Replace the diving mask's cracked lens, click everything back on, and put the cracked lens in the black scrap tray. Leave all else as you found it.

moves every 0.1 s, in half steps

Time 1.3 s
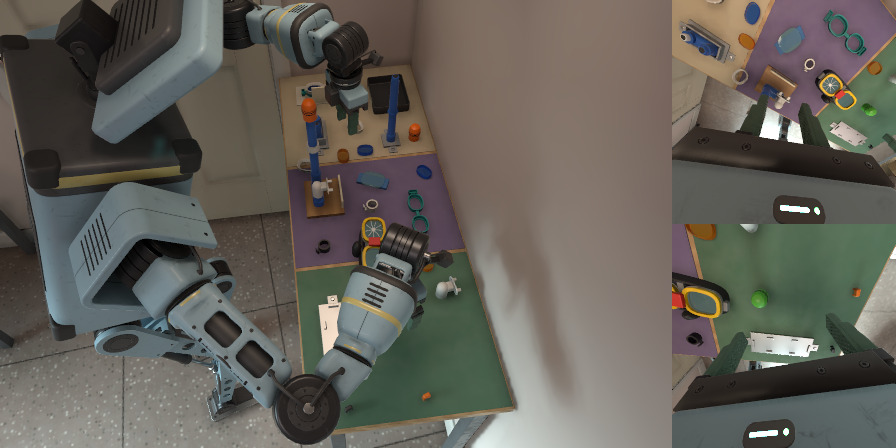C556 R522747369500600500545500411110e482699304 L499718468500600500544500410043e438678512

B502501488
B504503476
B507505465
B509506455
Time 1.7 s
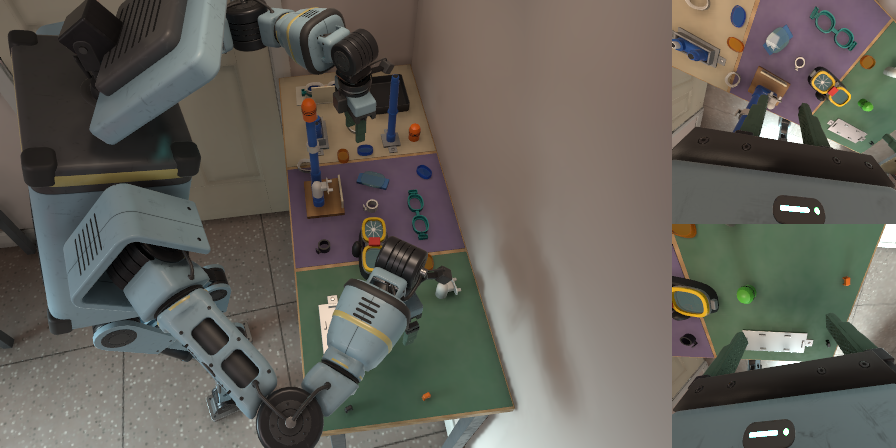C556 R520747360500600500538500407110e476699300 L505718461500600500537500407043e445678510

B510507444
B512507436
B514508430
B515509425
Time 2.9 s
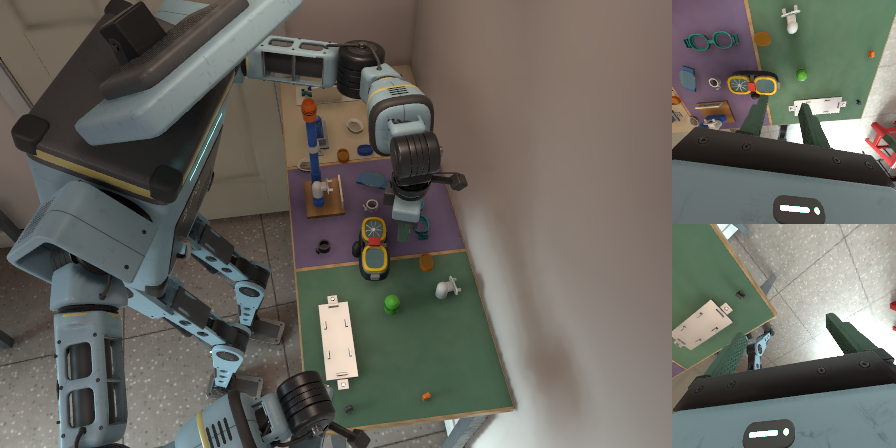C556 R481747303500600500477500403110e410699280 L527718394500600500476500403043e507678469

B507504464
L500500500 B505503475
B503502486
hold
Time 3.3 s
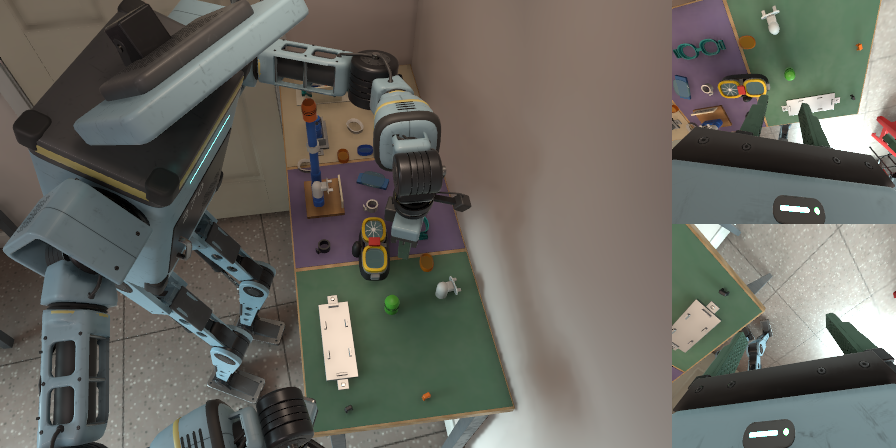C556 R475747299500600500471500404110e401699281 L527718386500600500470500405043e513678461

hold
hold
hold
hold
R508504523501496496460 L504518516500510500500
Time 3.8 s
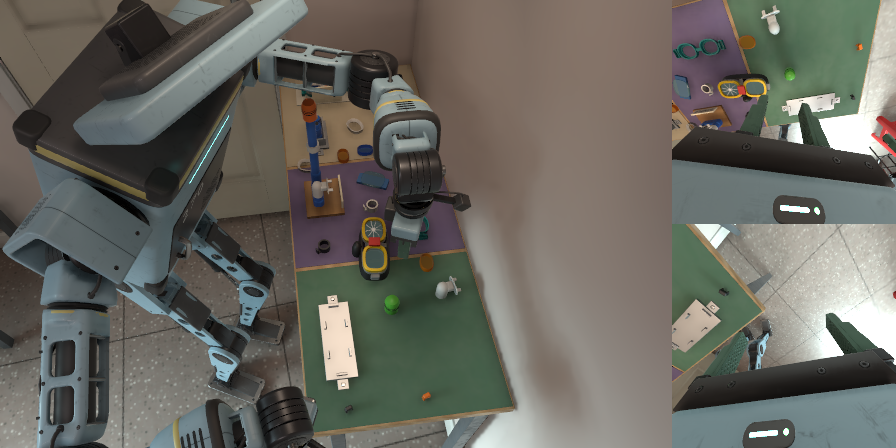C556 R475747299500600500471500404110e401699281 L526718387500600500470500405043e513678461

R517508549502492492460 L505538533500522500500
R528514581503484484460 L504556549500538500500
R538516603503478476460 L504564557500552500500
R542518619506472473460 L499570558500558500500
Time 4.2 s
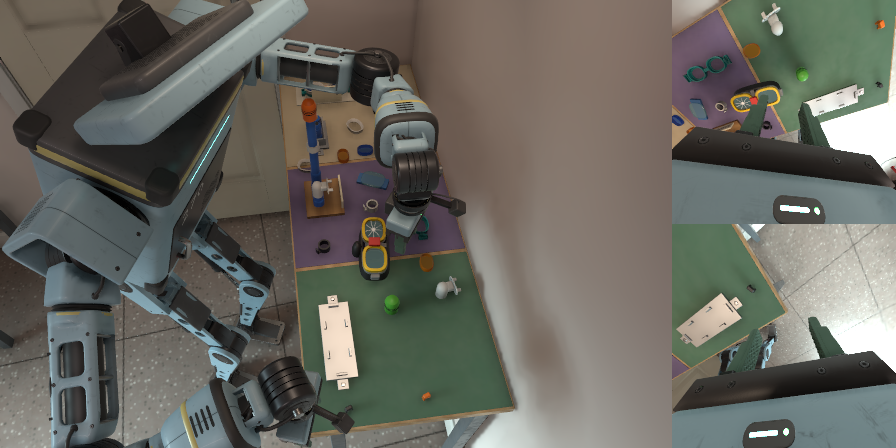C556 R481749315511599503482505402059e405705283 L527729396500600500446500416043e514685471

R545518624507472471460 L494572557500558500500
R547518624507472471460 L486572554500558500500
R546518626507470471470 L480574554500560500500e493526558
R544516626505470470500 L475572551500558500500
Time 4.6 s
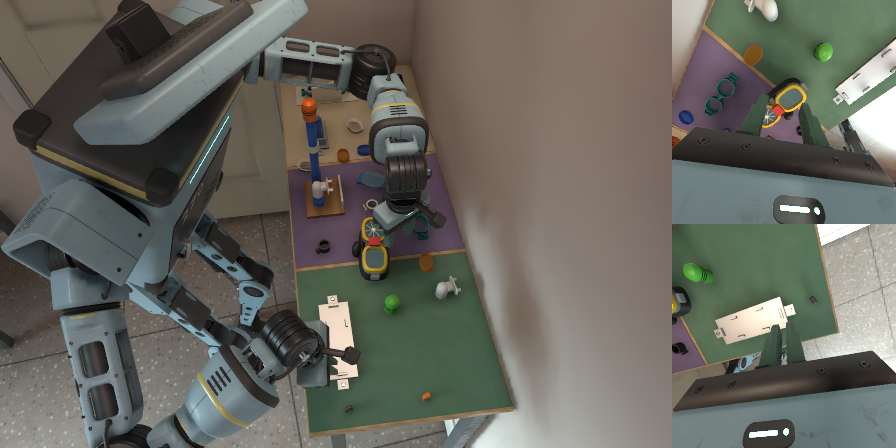C556 R491753342530595511505510401001e413716290 L525745408500600500415500447043e513692484

R544516628507472469500 L469570549502558501500
R542518625507472469500e540550549 L464570546502556501500
R542516625507472471500e540546554 L463566539500554500500
R542516627507470471500e541546560 L466554532500546500500
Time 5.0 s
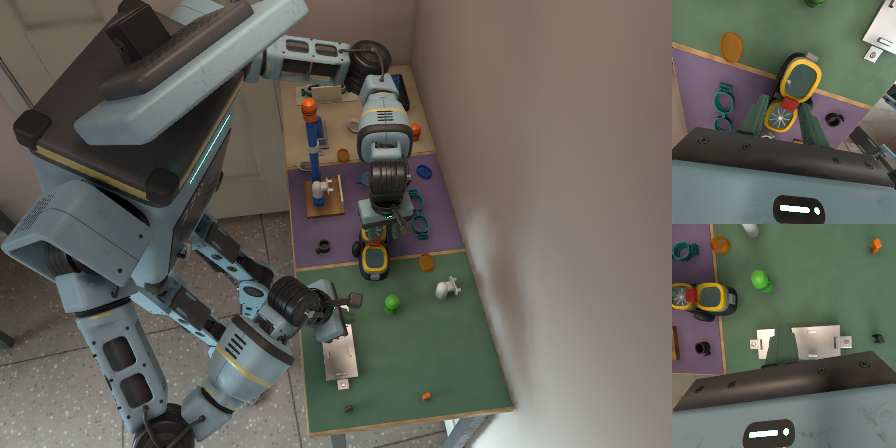C556 R500757369547585524528511405000e423727301 L517760418500600500401500486043e511698494

R542514625505472470500e535542565 L474538524500534500500
R540518625505472470500e535540567 L484522512500518500500
R540516625507472471500e532534568 L497506503500506500500
R536518613506474473500e527528562
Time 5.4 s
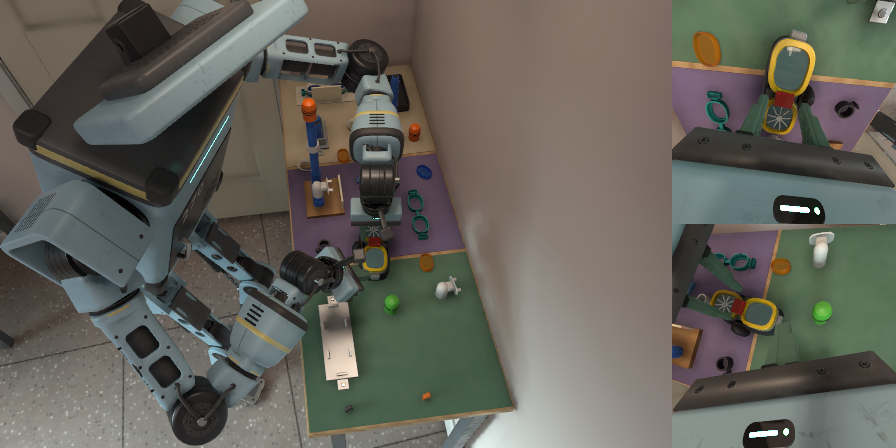C556 R509760396558572538550506413000e431736316 L514765421500600500400500503043e509700498

R533514599505476476500
R523518571503482482500
R516516544502488486500
R507512519
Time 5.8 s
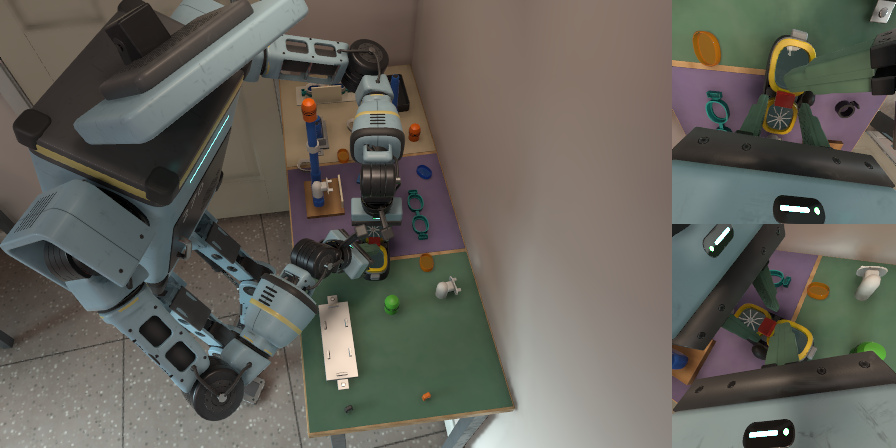C556 R514763412561563548561501421000e435739325 L514765421500600500400500502043e509700497

R503506505
R500502500
hold
hold
hold
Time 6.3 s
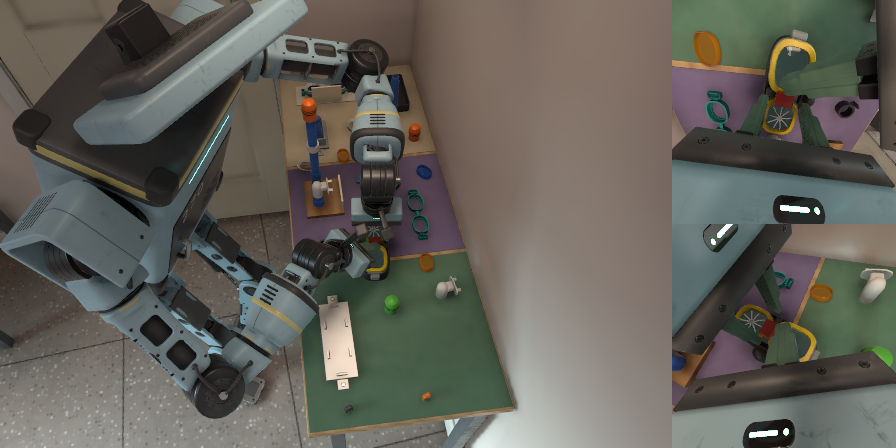C556 R515764414562562549562500422000e435740326 L514765421500600500400500502043e509700497

R501514502 L500510500
R500528506500498500500 L499520502
R500532506 L499524502
R499526502 L500520500
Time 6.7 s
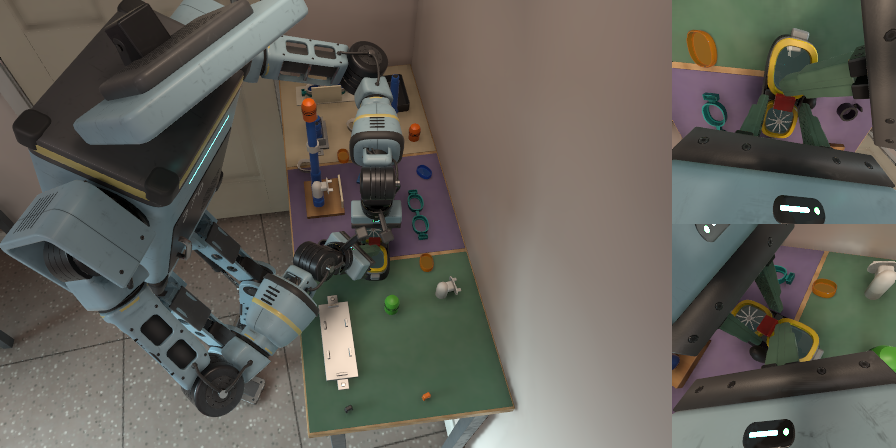C556 R515768415561562549563500422000e434741327 L514768421500600500400500502043e509701497

R500526500 L500516500
R500526500 L500512500
R499530498
R497538497
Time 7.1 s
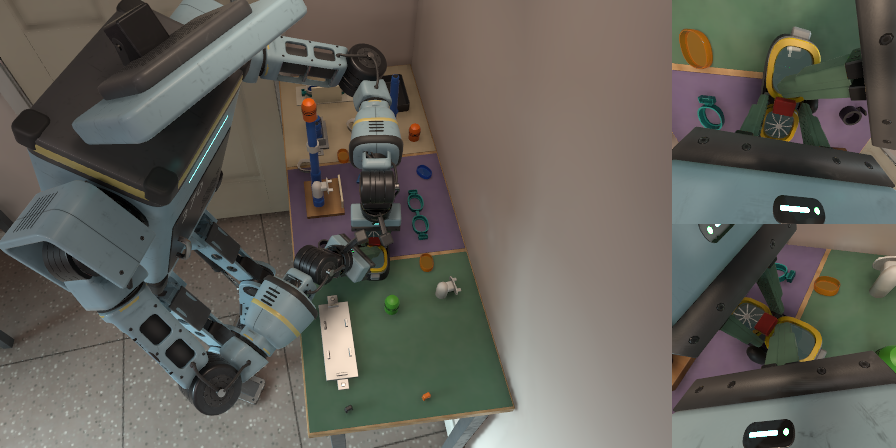C556 R515771416562560551563500423000e433742328 L514771421500600500400500502043e508703497

R497540495
R498540493496502507500
hold
hold
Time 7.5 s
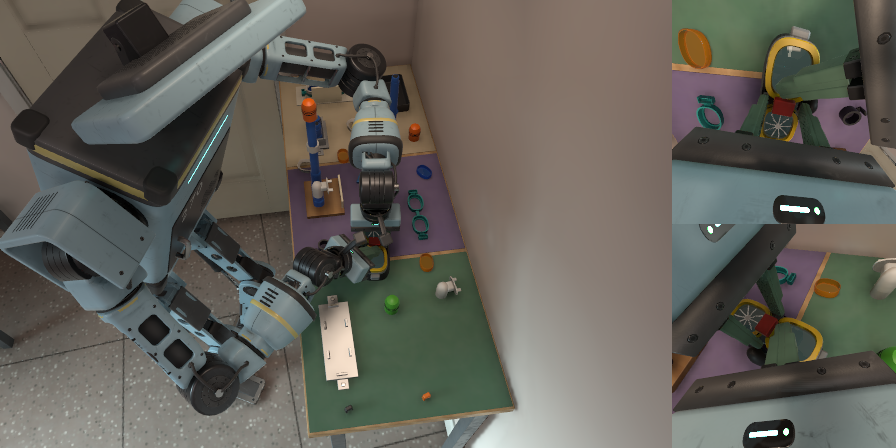C556 R515771416564557552563500422000e432742328 L513771421500600500400500502043e508703497

hold
hold
L506498500
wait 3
R496546493 L504500499
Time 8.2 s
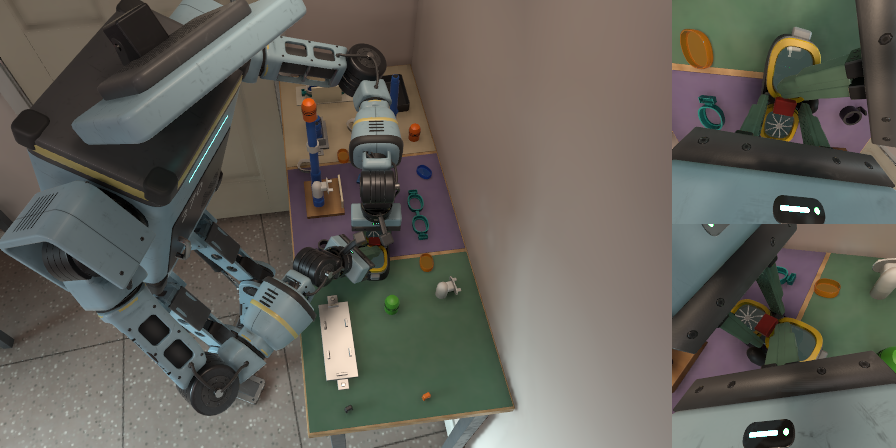C556 R515771416564557552563500422000e432742328 L514771421500600500400500502043e508703497

R495550490 L506500500500498500473
hold
L504500499
R496550493
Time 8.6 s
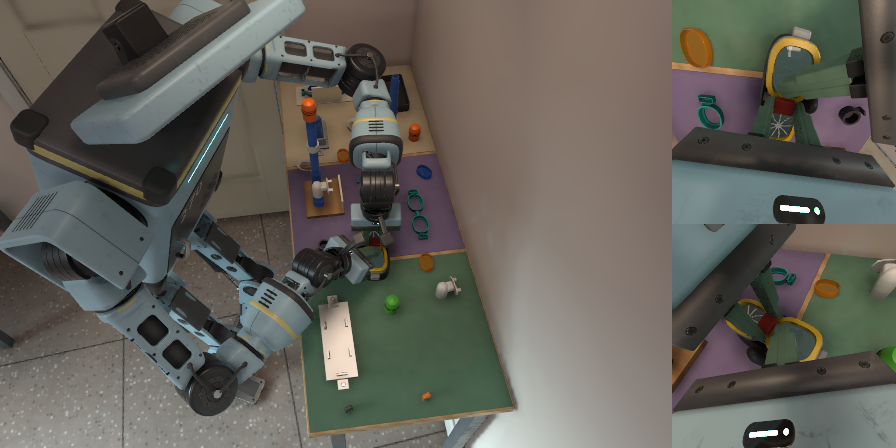C556 R515771416564557552563500422000e431743328 L514770421500600500400500502027e508703497

hold
L508496500
L508490500
L509484498
L509478498
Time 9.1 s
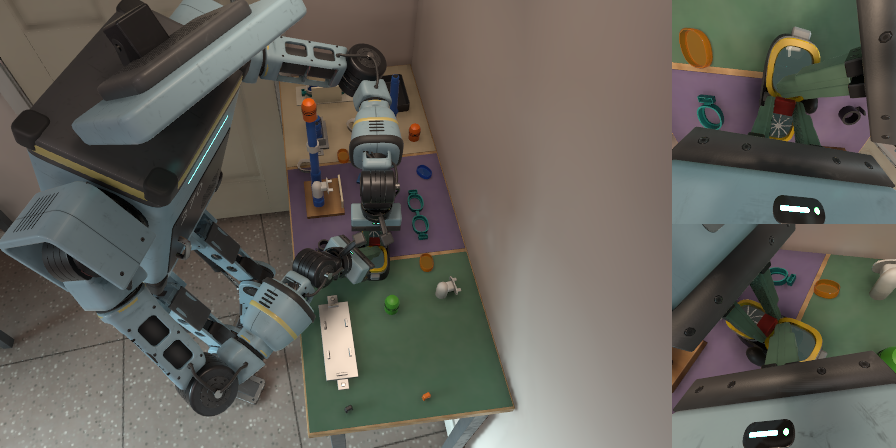C556 R515771416564556552563500422000e431743328 L514770421500600500400500502027e509703497

L506476500
L504488501
hold
hold
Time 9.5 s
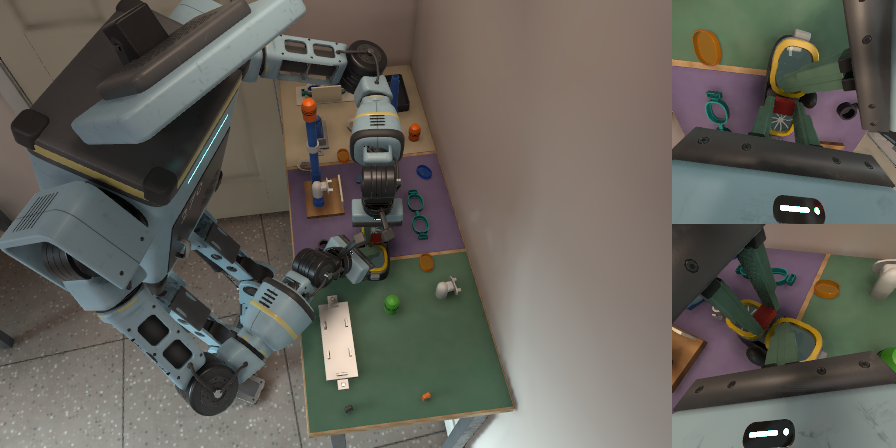C556 R515771416564556552563500422000e431743328 L514766421500600500400500501027e509701497

hold
hold
hold
L502502499
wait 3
L516488503500512500500
L529478507500526500500
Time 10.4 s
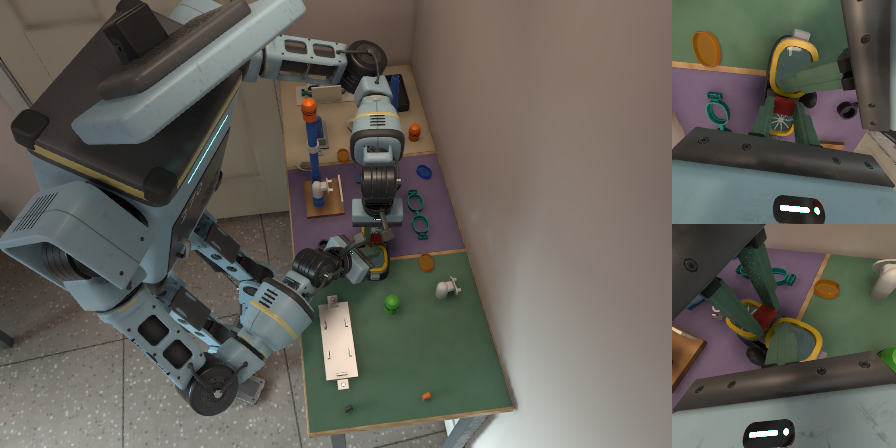C556 R515771416564556552563500422000e431743328 L514766421500600500400500503027e509700497

L547480510499540502500
L561490512500550500500e508474502
L565500513500554500500
L565506513500556500500
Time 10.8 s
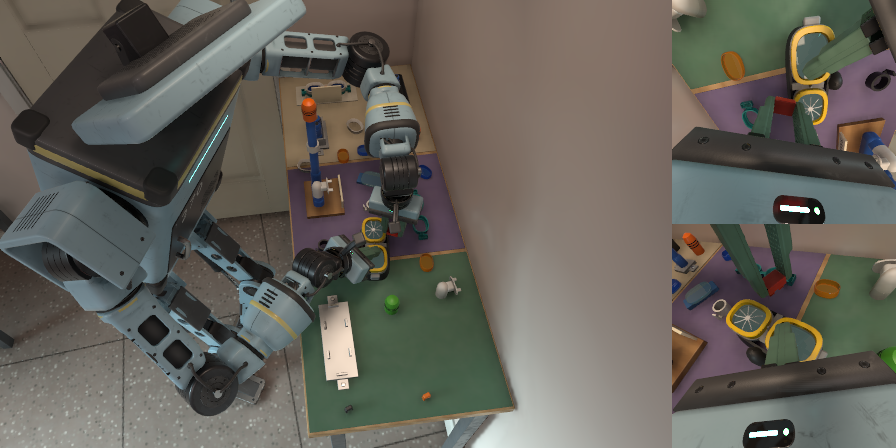C556 R515771416564557552563500422000e431743328 L526762424500600500408500538027e511695498

L555516510500554500500
L539528507500546500500
L522548504500528500500
L510560501
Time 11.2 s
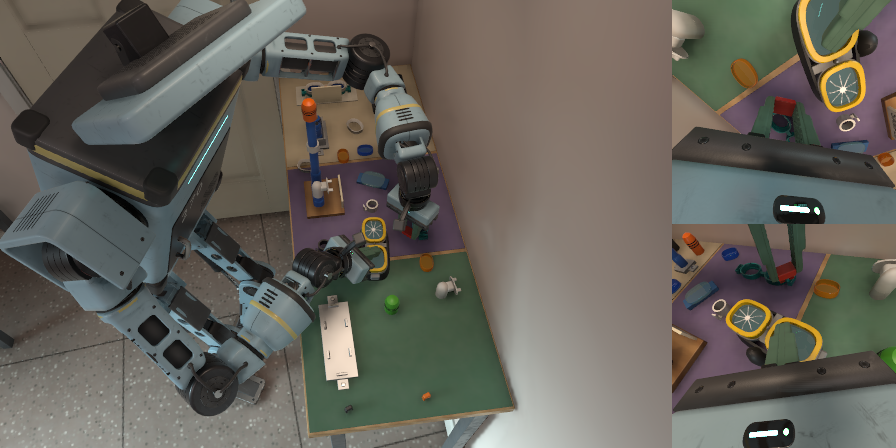C556 R515771416564557552563500422000e431743328 L535768425500600500424500566027e510697497

L502556499
L502544501
L502530501
L502518501500500500513
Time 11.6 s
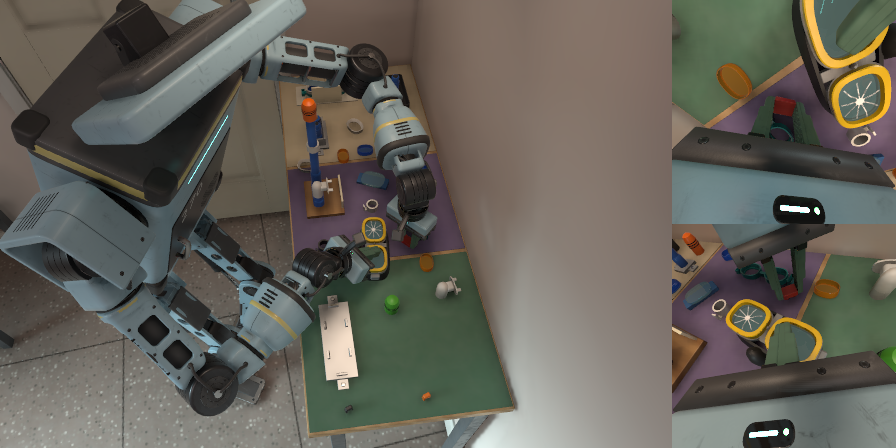C556 R515771416564557552563500422000e431743328 L535778425500600500425500566027e509702495

L502508499
hold
hold
hold
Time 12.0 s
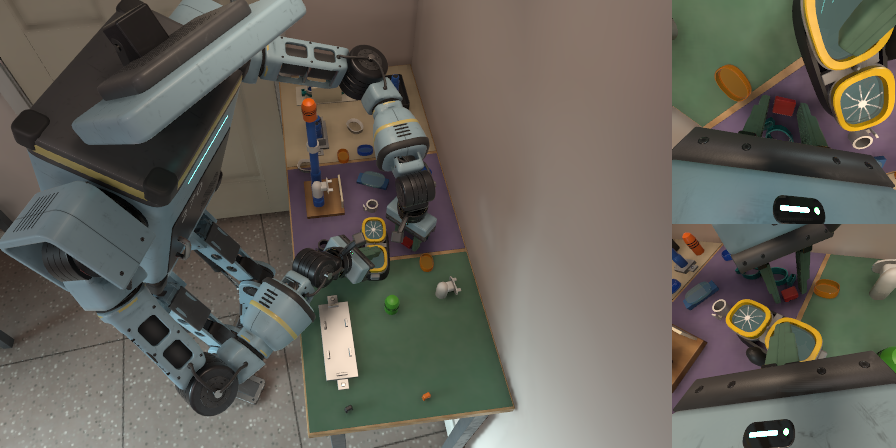C556 R515771416564557552563500422000e431743328 L535778425500600500425500566040e509702495

hold
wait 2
R496528493 L504488501
R495508494 L504470501e507478506
R499492496 L502456499
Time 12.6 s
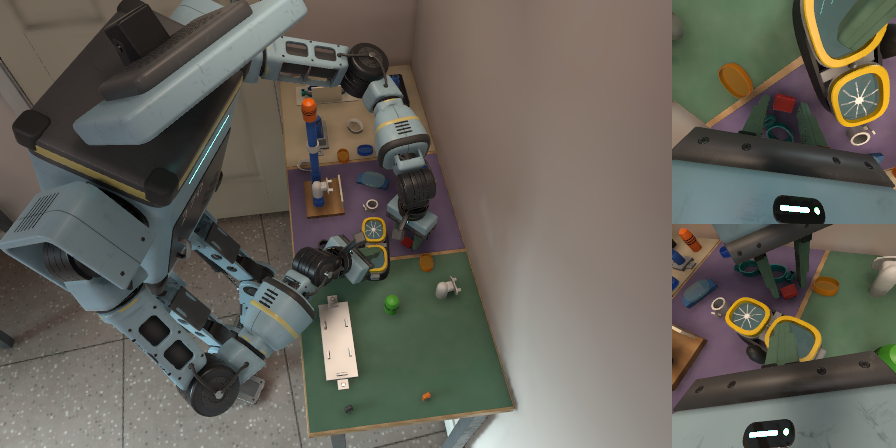C556 R515771415563559551563500422000e432742328 L535777425500600500425500566040e510700496

R499480502 L498450499500498500534
R500482515 L484454506500486500500
R498498527 L470466510500470500500
R500510523 L456482514500456500500
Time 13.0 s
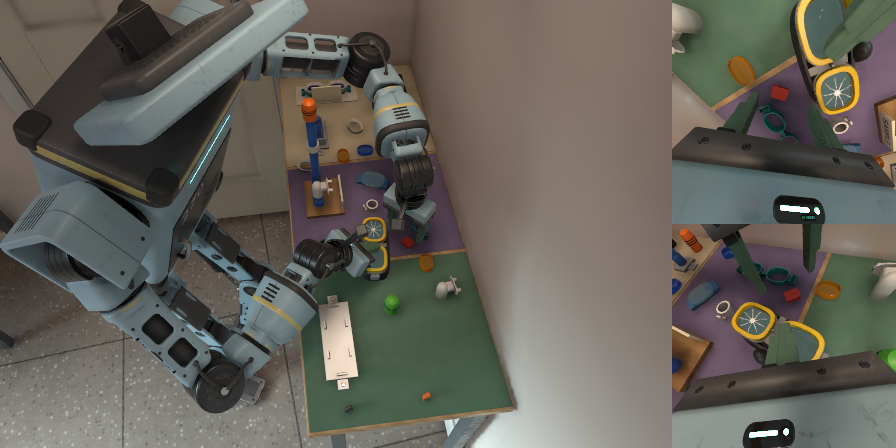C556 R515768418562561549563500422000e434742330 L532766426501600500418501557074e510696499

R500514508 L447494516499448502500
R500520500e498500499 L443502517501446502500
R498526499e496500499 L443504517501446502500
R499536498 L450506514500450500500
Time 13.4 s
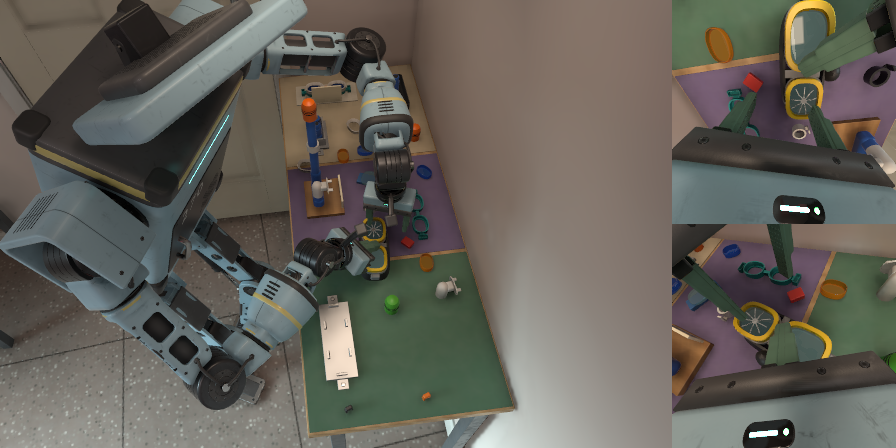C556 R515769419562560550563500422000e434742331 L520764430500600500402500521074e508697505

R499546498 L461510511500458500500
R499550498 L481508507499476502500
L495506503499492502500
hold
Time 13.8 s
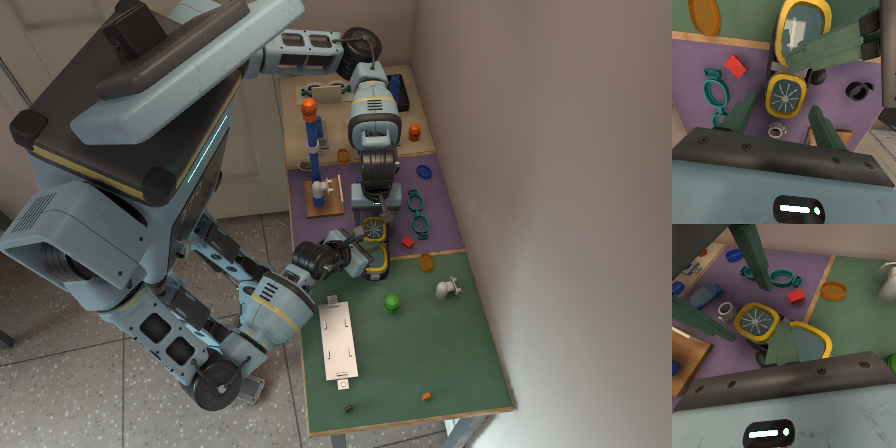C556 R515769419564557551563500422000e433743330 L514765431500600500400500502074e507699508

hold
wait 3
L506500502
hold
hold
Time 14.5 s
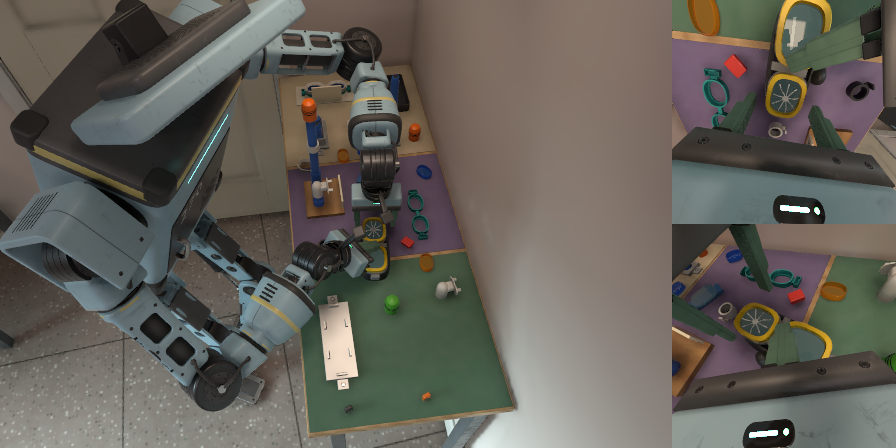C556 R515769419564557552563500422000e433743330 L514765431500600500400500502074e507699508

hold
L504524501
L503542503e499512496
L501540502
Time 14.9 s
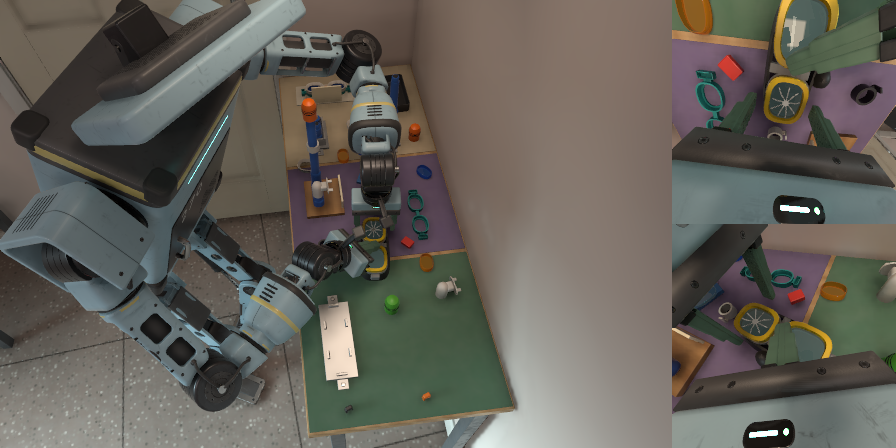C556 R515769419564557552563500422000e433743330 L514771432500600500400500502074e506701507

L504524501
hold
hold
hold
L502504501500500500474
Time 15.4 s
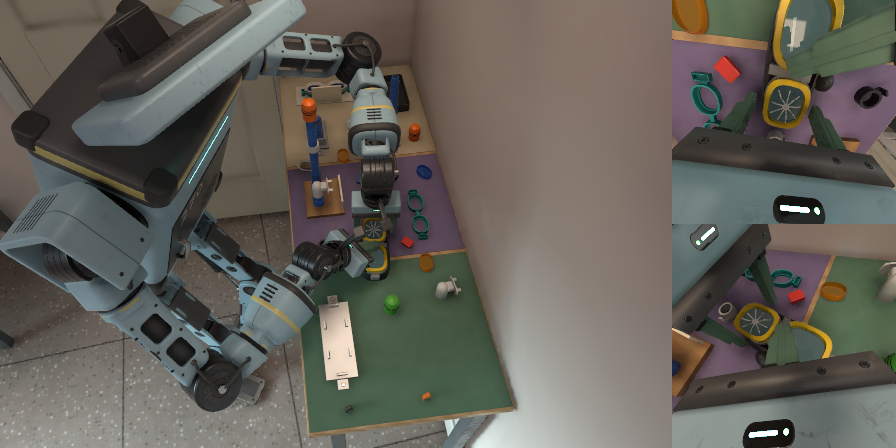C556 R515769419564557552563500422000e433743330 L514772431500600500400500502074e506702507

hold
L504502501
hold
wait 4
L506496500
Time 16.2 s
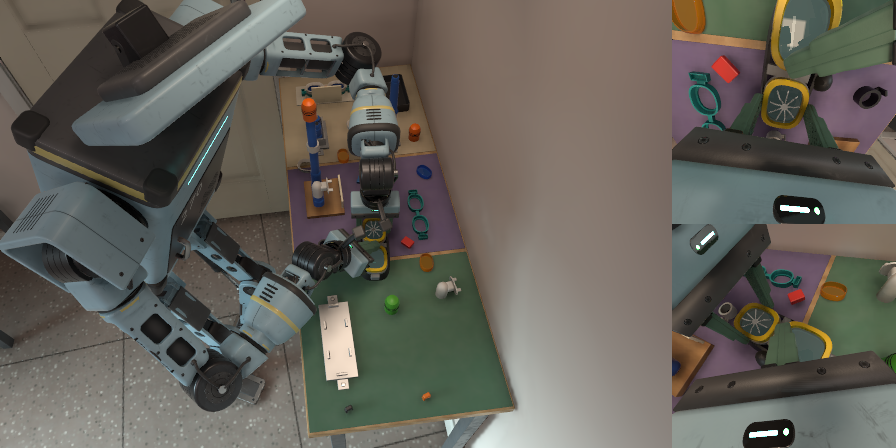C556 R515769419564557552563500422000e433743330 L514773431500600500400500502058e506702507

L506492500
L506486500
L506480500
L506478502
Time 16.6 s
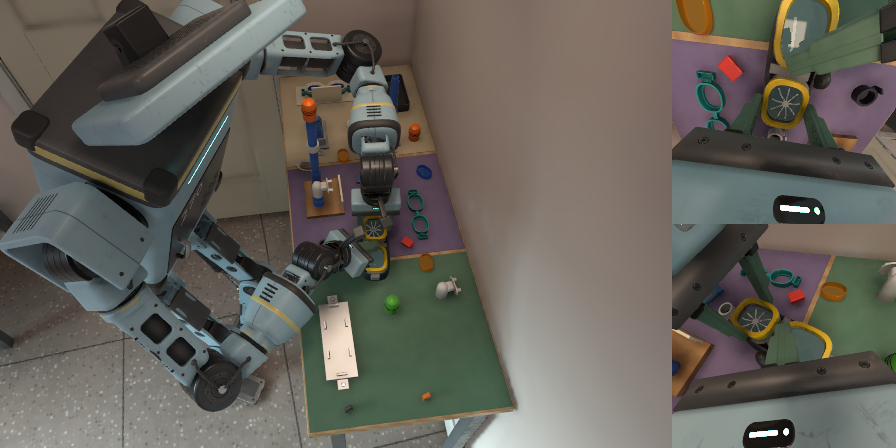C556 R515769419564557552563500422000e433743330 L514770431501600500400501502058e506701507

L504490501
L504494501
hold
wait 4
L502504501
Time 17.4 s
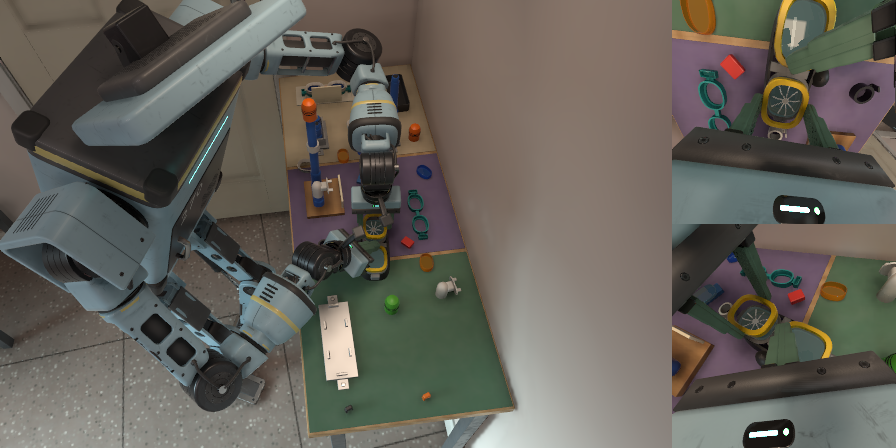C556 R515769419564557552563500422000e433743330 L514768431501600500400501502058e507700507

hold
hold
hold
R500514500 L508490507499512502500
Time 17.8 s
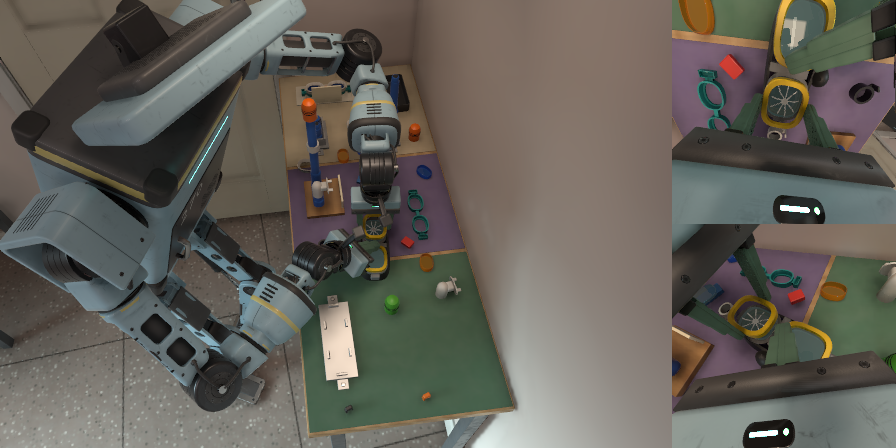C556 R515769419564557552563500422000e433743330 L514768431501600500400501502058e507700507

R499482498491500510540 L515480513499524502500
R491454489494500505540 L521480521500538500500
R480436477501500498540 L521488527502550501500
R463442462502500499540 L523496530502554501500
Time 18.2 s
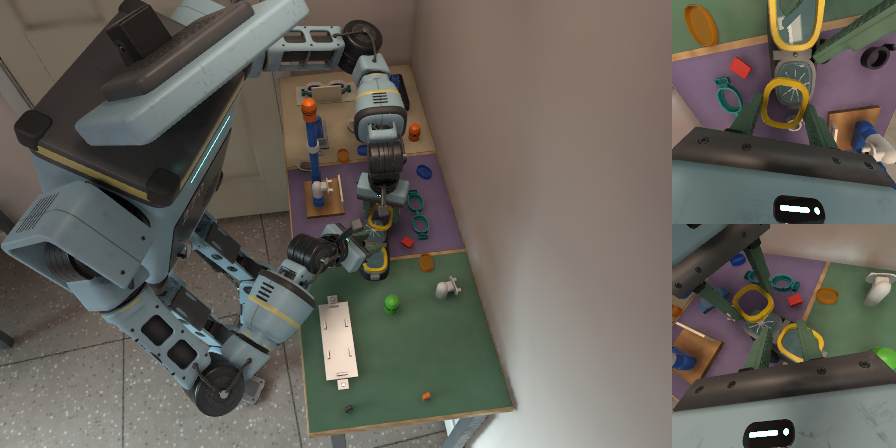C556 R512760416562560550563500422042e434741327 L519764436500600500406500533058e507697511

R453446453502500499540e473480442 L524502530500556500500e494480521
R452452450503500497540 L526502531500556500500
R455458453503500497540 L526502531500556500500
R463470464502500499532 L524506530500556500500
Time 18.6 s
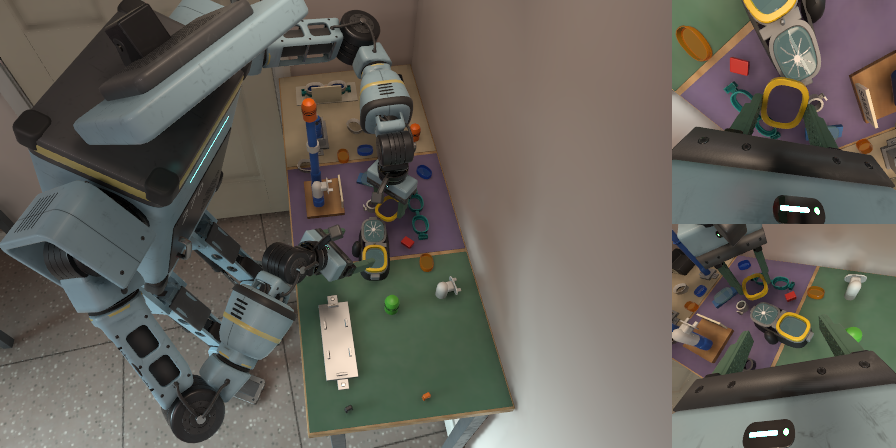C556 R502749405564558551562500422100e428737316 L524765443500600500427500569058e505693515

R474478474 L524506530500556500500
R487490488 L523512528500554500500
L518520522500550500500
L511532514500532500500
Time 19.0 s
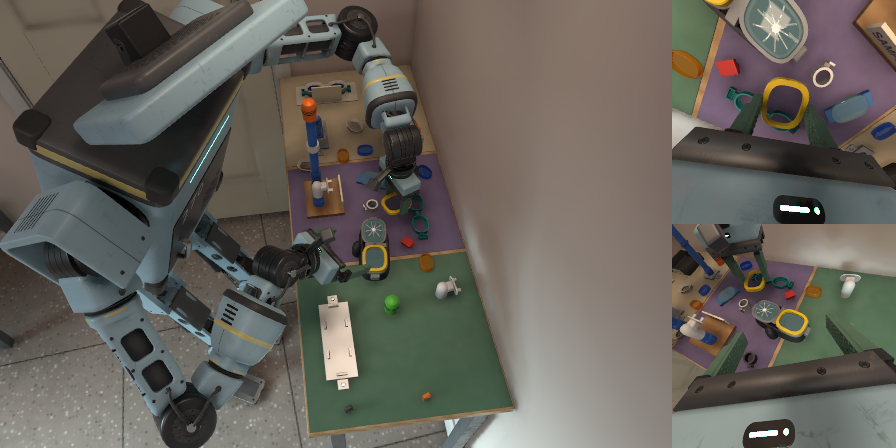C556 R500747403564558551563501422110e425736312 L529767448500600500458500591058e504692518

L503542505
L498548499e501516490
L498550499
L500540500
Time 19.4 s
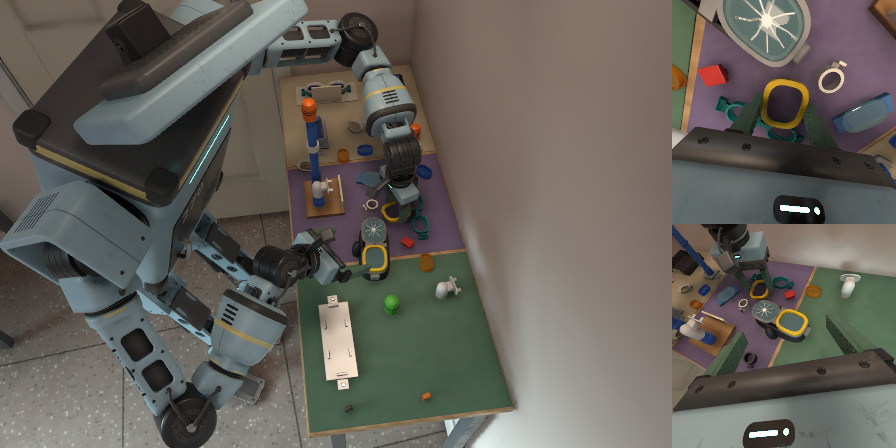C556 R500747403564558551563500422110e425736312 L529777448500600500459500591058e504696517

L500530500
L500520500
L500514500500500500510
L500506500500500500508
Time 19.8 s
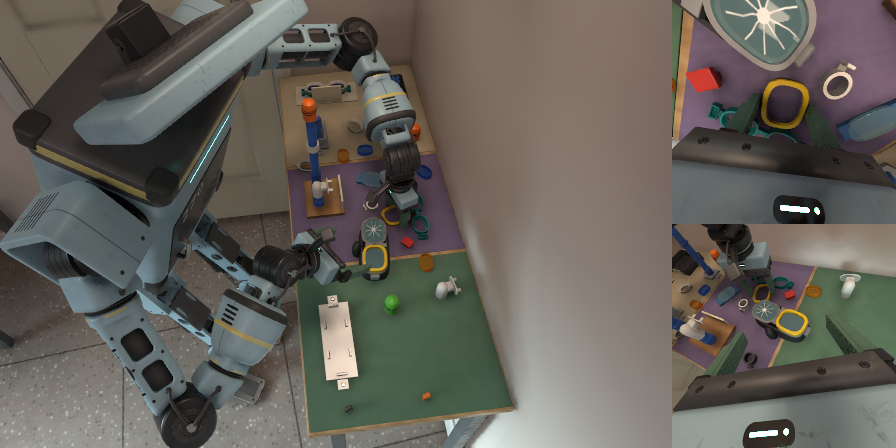C556 R500747403564558551563500422110e425736312 L529781448500600500460500591068e504698516

hold
hold
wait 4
L496500501
hold
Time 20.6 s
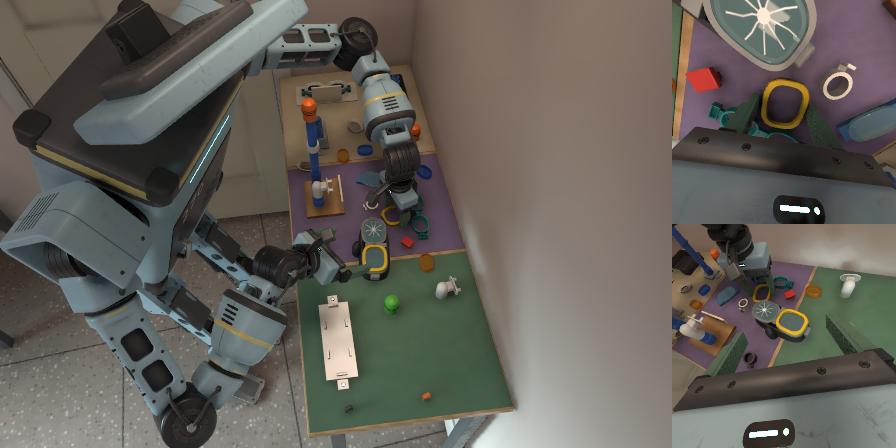C556 R500747403564558551563501422110e425736312 L529781448500600500459500591066e504698516

R501500498501500498500
hold
R500500500
hold
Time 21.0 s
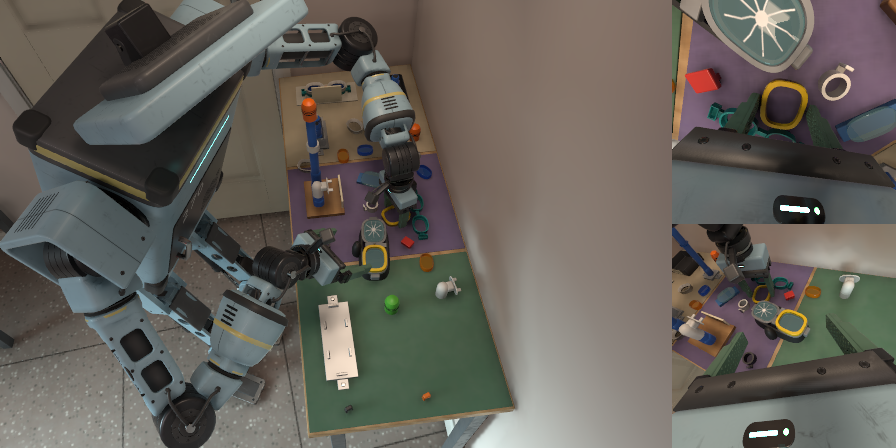C556 R500747403564557551563500422110e424736312 L529781448500600500459500591066e503698516

L498490499
L498476499
L500462500
L501454498500500500494
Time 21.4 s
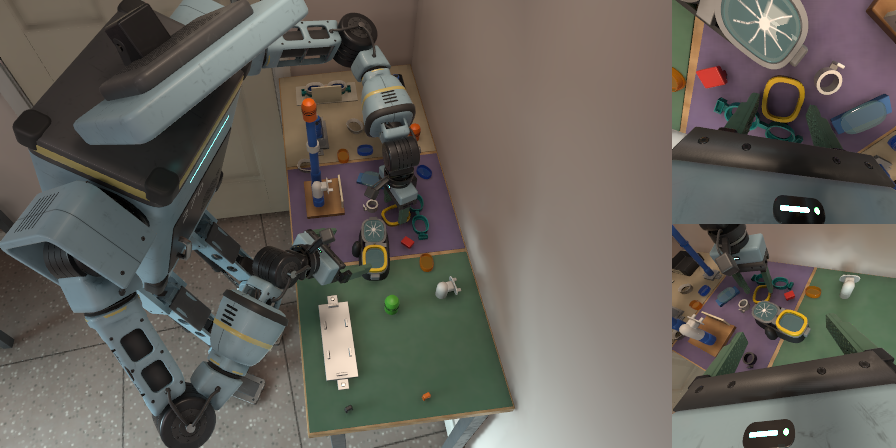C556 R500747403564557552563500422110e424736312 L528775448500600500459500591063e503696517

L499450496500488500500
L495454494500474500500
L487464488500460500500
L480476477500450500500e507492490
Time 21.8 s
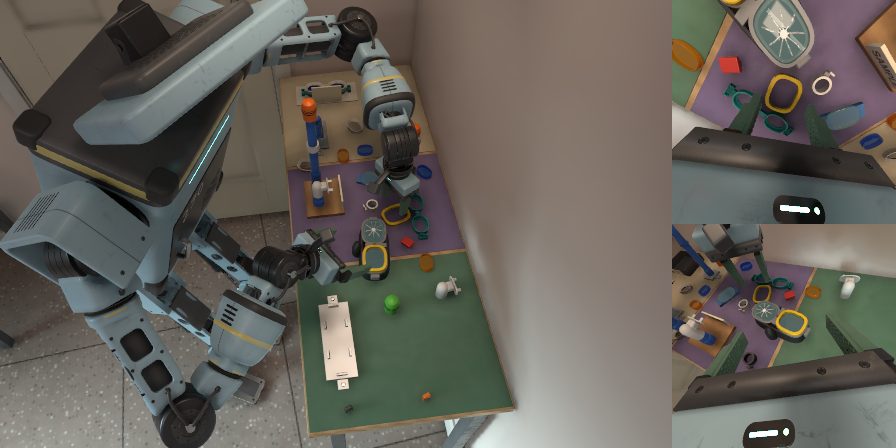C556 R500747403564557552563500422110e424736312 L527766446500600500440500580060e504693518

L474486469500444500500
L474492467500446500500
L472498467499446502500
L472500467499444502500
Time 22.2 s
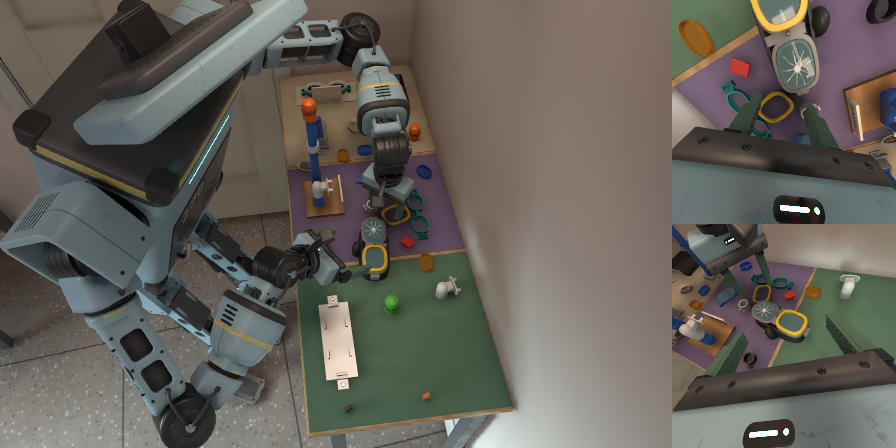C556 R500747403564557551563500422110e424736312 L521764439500600500413500550060e505694514

L474502469500444500500
L472502467500444500500
L474506469500448500500
L480512475500452500500e504512478
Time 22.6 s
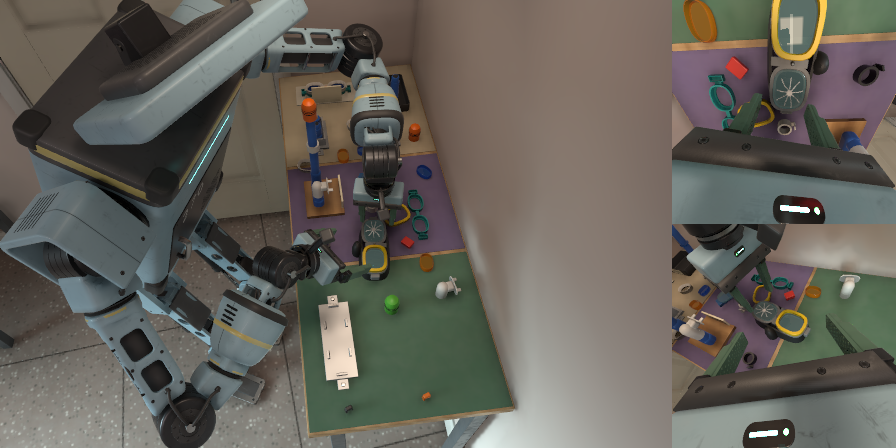C556 R500747403564557551563500422110e424736312 L515765433500600500401500512060e506698509

L488510484500468500500
L495504494500486500500
hold
hold
hold
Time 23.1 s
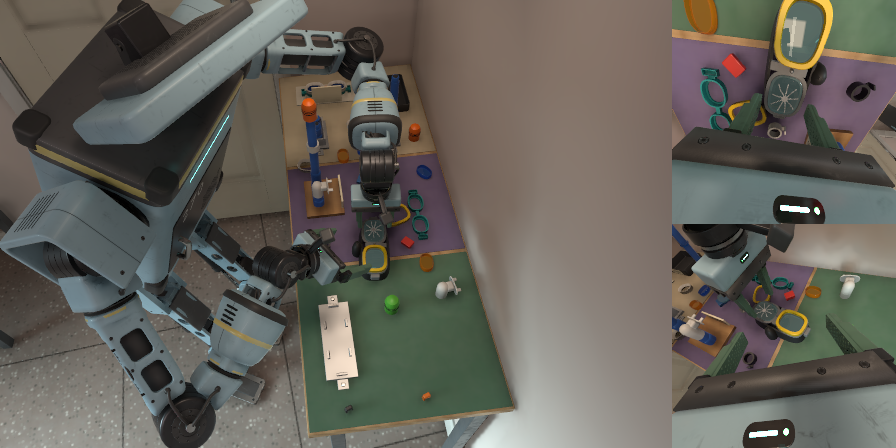C556 R500747403564557552563500422110e424736312 L514766431500600500400500502060e507699507

L498522499
L498542501
L498540501
L500522500
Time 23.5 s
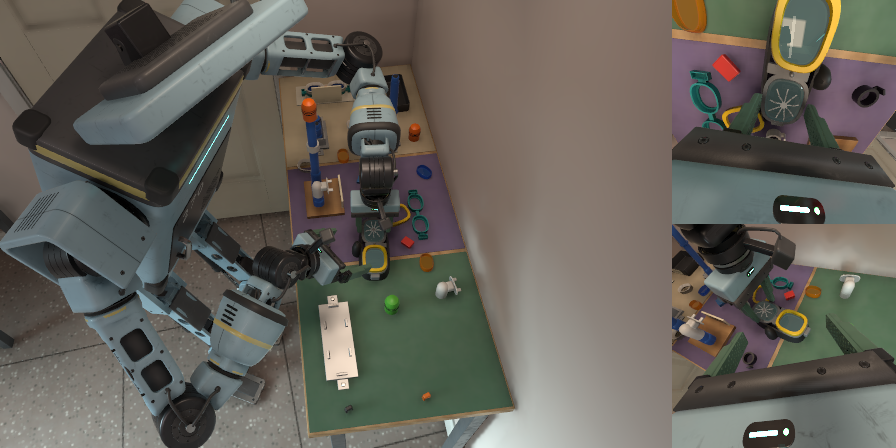C556 R500747403564557551563500422110e424736312 L514772431500600500400500502060e506702507

L500510500
hold
L500502500500498500486
hold
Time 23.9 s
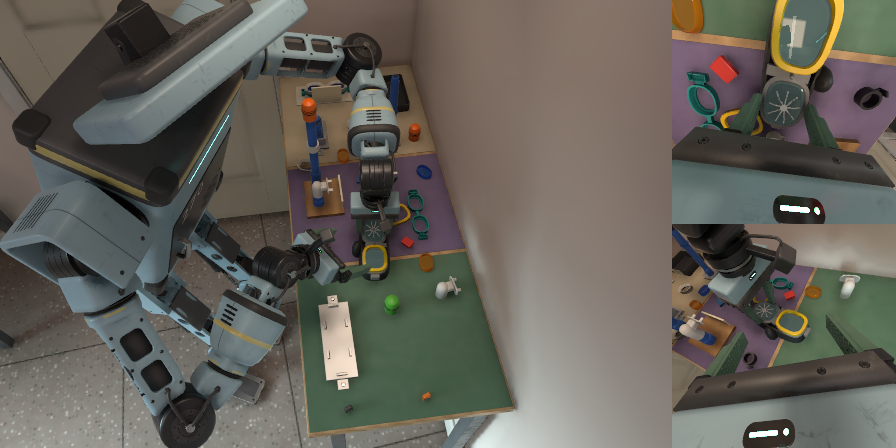C556 R500747403564557552563500422110e424736312 L514773431500600500400500502060e506702507

hold
hold
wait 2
L502492501
L501478504
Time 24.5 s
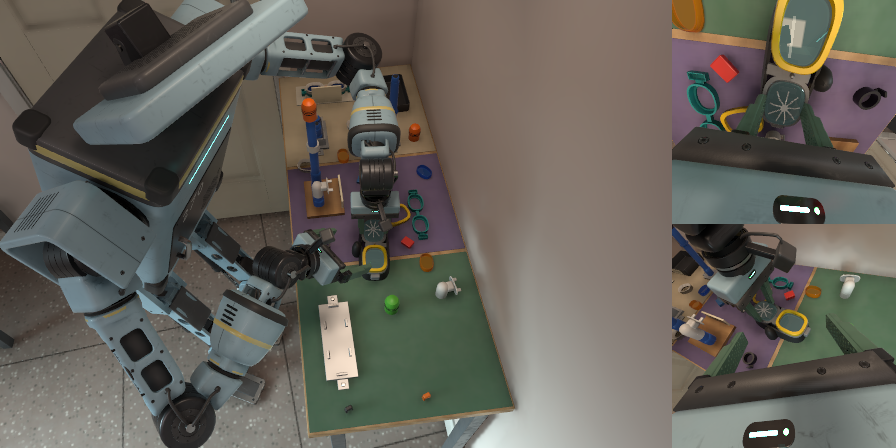C556 R500747403564557552563500422110e424736312 L514772432500600500400500501049e506702507

L500460521
L498452543
L495464580
L492482610
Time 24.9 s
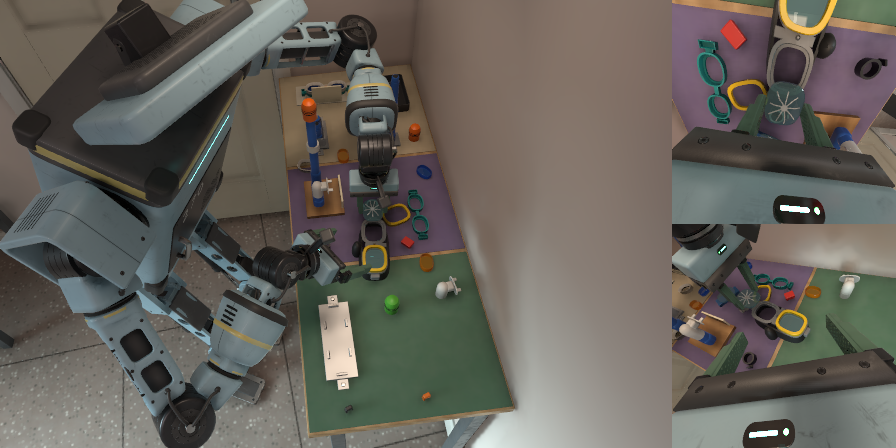C556 R500747403564557552563500422110e424736312 L513764444500600500400500501049e503697517

L485492623e441466608
L480490625e431460607
L474488624500502500500
L470490623
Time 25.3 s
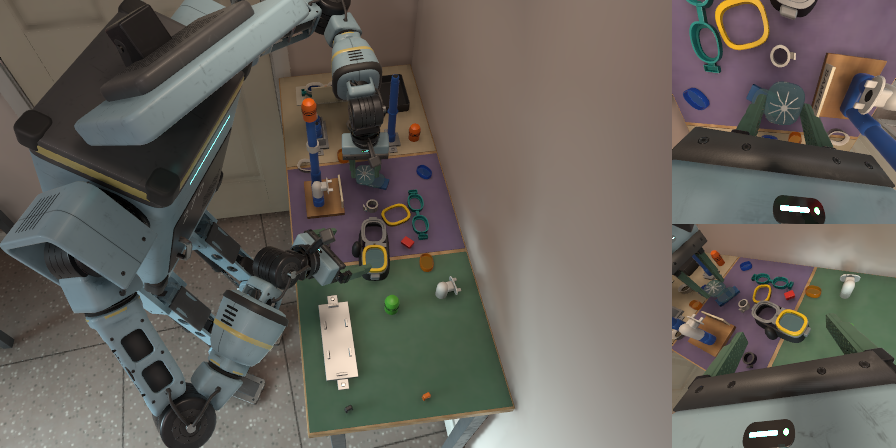C556 R500747403564557552563500422110e425736312 L509762471501600500400501502049e488689540

L470488623
L470488624
L474490624
L480492623
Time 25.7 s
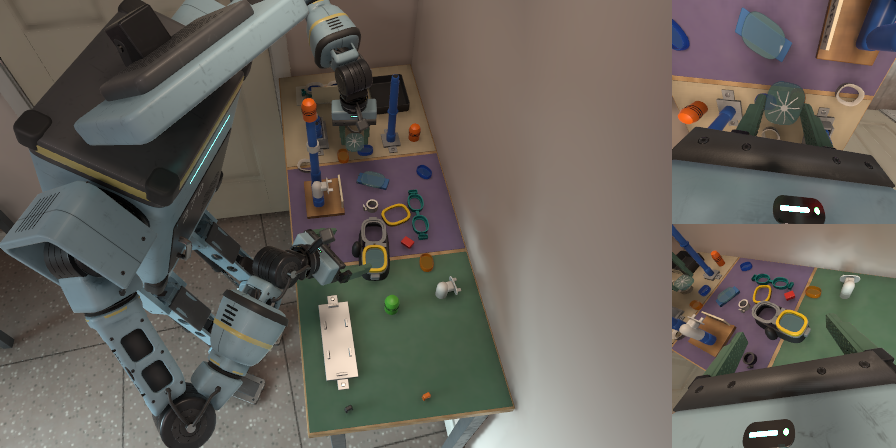C556 R500747403564557552563500422110e425736312 L503760498501600500400501502049e465679557

L488492626
L496494626
L511498624e433474514
L529504621e460486507
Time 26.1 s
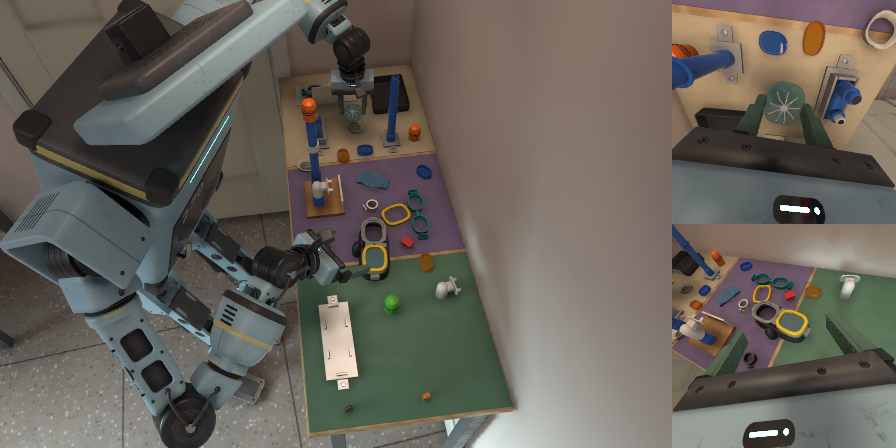C556 R500747403564557552563500422110e425736312 L504759525500600500400500502049e447671563

L547508616e487498502
L561512610
L577514600
L585516588
